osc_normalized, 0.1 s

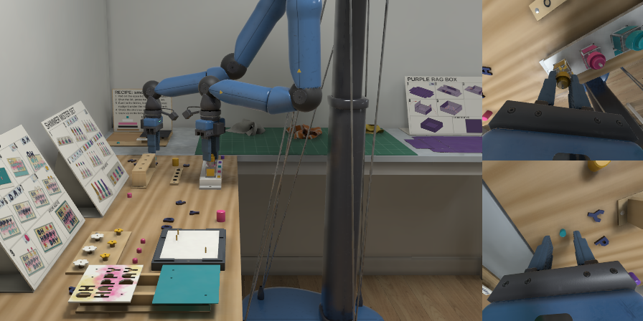R 565 -262 46, 0 0 -100, 17 99 0, 40. L 333 87 98, 0 0 -100, -63 -78 0, 26. Base. Camera 250 1959 536, -1 -97 -23, -100 1 1

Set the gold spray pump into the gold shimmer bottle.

[0.000, 0.000, 0.000, 0.000, 0.000, 0.000, 0.15, 0.000, 0.000, -0.012, 0.000, 0.000, 0.000, 0.57, 0.000, 0.000, 0.000]
